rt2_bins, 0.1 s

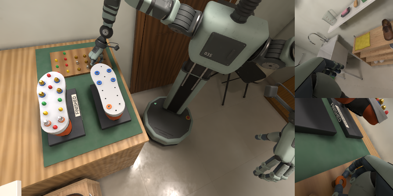R 237 -586 42, 0 0 -100, 94 -33 0, 8, tips 14 24 91, 15 52 91, 6 37 55, -8 35 49. L 546 135 379, 0 0 -100, -100 0 0, 81, tips 13 10 103, 18 -89 104, 3 -89 105, -11 -90 102. Base. Camera 750 -158 737, -53 -8 -84, -38 91 15

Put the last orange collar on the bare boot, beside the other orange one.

0 128 128 130 128 128 128 255 128 128 128 128 128 128 128 128 128 128 128 128 128 128 128 128 128 128 0 128 128 128 128 128 128 128 128 128 128 128 128 128 128 128
